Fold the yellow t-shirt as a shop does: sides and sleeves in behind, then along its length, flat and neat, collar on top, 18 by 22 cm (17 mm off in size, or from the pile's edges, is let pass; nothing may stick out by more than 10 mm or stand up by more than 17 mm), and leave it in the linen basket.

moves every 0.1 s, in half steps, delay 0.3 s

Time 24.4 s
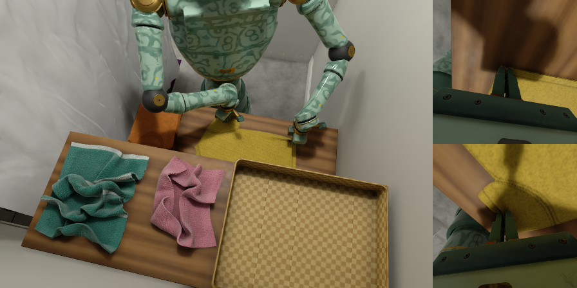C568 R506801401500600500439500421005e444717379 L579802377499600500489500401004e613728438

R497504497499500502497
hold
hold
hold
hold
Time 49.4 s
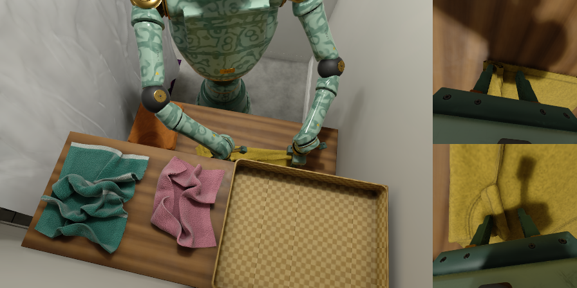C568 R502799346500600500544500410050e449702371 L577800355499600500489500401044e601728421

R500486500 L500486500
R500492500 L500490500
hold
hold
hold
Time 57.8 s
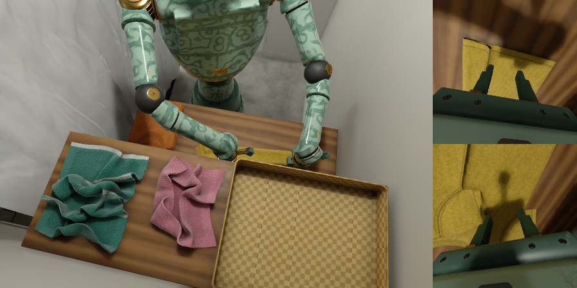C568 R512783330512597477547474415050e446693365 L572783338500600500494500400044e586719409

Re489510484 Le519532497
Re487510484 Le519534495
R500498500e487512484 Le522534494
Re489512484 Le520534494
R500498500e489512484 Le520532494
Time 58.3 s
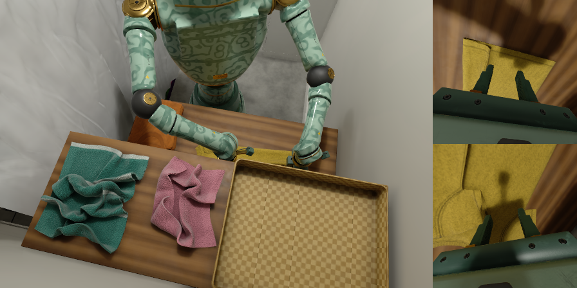C568 R512782330512597477547474415050e444696361 L572783338500600500494500400044e590727408

Re491512485 Le519530491
Re491514485 Le519528491
Re490514487 Le517526490
R500500500e492512488 Le515522491
Re496510489 L499500502e515520491
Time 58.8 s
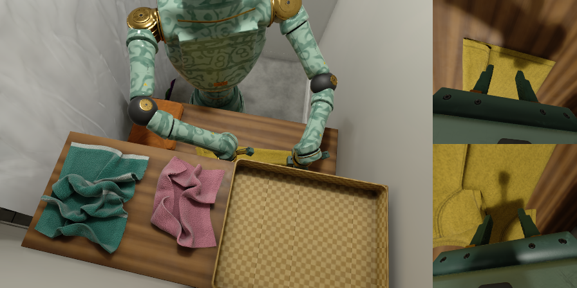C568 R512782330513597477547474416050e441699357 L572783338500600500494500400044e595735406

Re495510491 Le512516492
R499500502 L500502500
R500500500e497506497 Le504506495
Re499504497
hold
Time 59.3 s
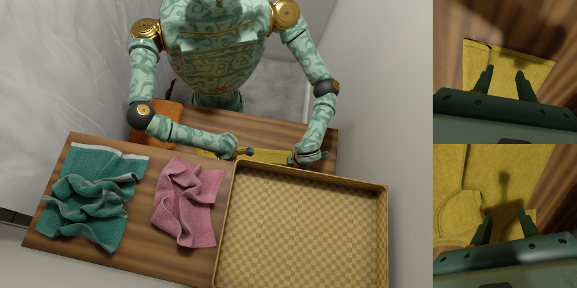C568 R512782330512597477547474416050e439702355 L572783338500600500494500400044e599740404

hold
hold
hold
R496504494502502501497 L500502496
R491506485506502502500 L500504489500500500496
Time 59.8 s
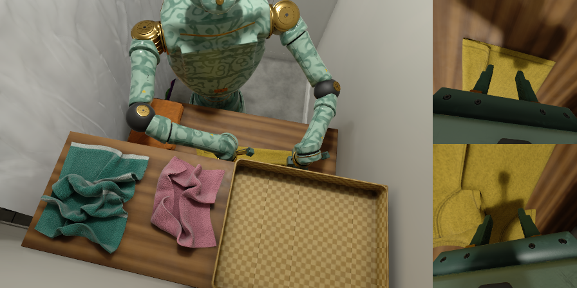C568 R512782329512597477547474416050e439702354 L572783338500600500494500400044e599740404

R485508478507502503500 L503504484
R485508474509502504496 L502506479500502500497
R482508470510504507500 L503508477
R483510469510504507497 L504508476500502500497
R481512468510504507500 L505506474
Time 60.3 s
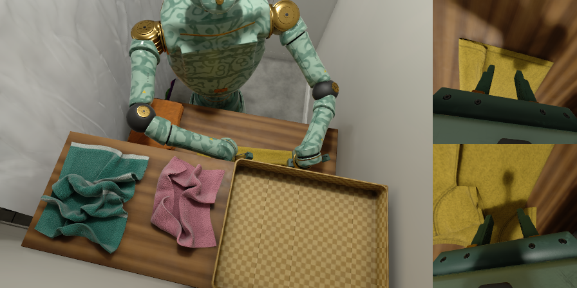C568 R510784325510598482546479414043e439704354 L572784334500600500493500400037e597740402

R481510468511504505500 L505506474
R479508467511504505500 L504508476498502499500
R482508466510504507495 L503508477498502499495
R483510469508504506500 L503506477
R485508474508504506500 L503506477
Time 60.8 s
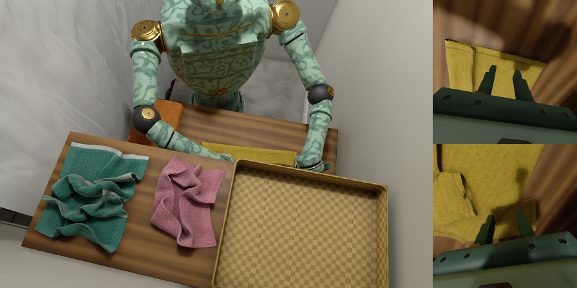C568 R505787317505600492544491411040e443707354 L574786328499600500492500400034e592739397

R484506476507502505500 L504506482500502500500
R489506480507502503500 L502504486
R494504489
hold
R499498502
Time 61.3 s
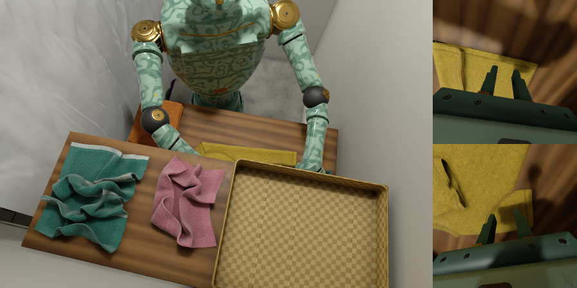C568 R501789310500600500542500409035e450711356 L574788322499600500491500400029e587737394

hold
L500500500
hold
L500496500
R499496502
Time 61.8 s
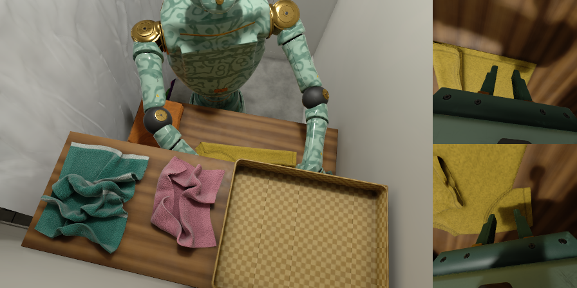C568 R501789309500600500541500409035e450711356 L575788322500600500491500400029e587737393

Re492500492 Le507516499
R500496500e486504487 L499498502e514526497
Re483508484 Le518532495
Re481506483 Le518528493
Re482510481 Le521530492
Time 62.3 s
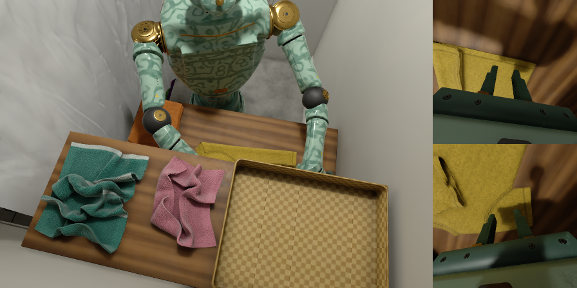C568 R501789310500600500541500409035e449712354 L574788322499600500491500400029e588739393

R499498502e484510482 Le522528490
Re485512485 Le520528489
Re487512485 L498498499e518524488
R500500500e490510487 Le517520490
R500500500e493508491 L500500500e514514493
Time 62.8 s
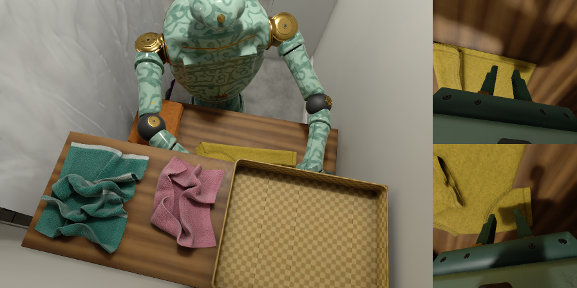C568 R501789309500600500542500409035e444714350 L575788322500600500491500400029e593747391

Re494508493 Le509510495
R499500502
hold
L499500502
R501500503
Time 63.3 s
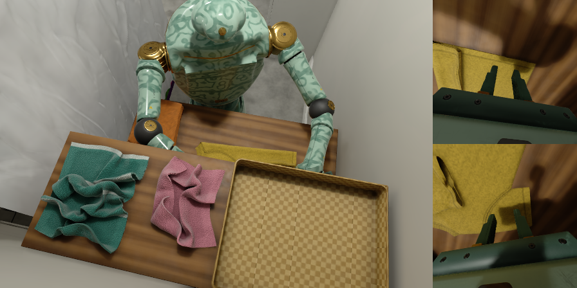C568 R501789309500600500542500409035e442716348 L575788322500600500491500400029e596751389

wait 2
Re496512498
Re491532496
Re488544497
R500500500e490548498
Re493548501
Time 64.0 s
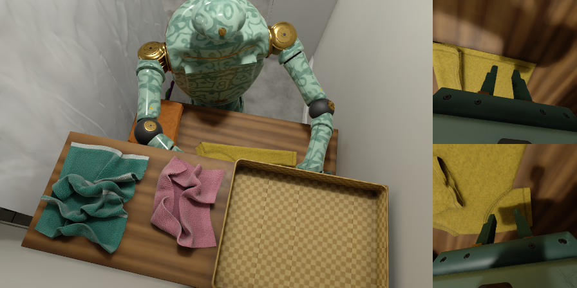C568 R501789309500600500542500409035e441719348 L575788322500600500491500400029e596751389

Re495550502
Re498548504
hold
hold
hold
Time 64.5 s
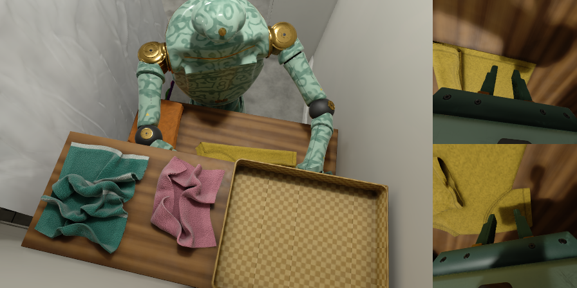C568 R501789309500600500542500409035e440731348 L575788322500600500491500400029e596751389

R499498497 L500500496
R498500490 L498502488500500500497
R497504488 L496504483
R497506486 L495506481
R497508486 L496510479
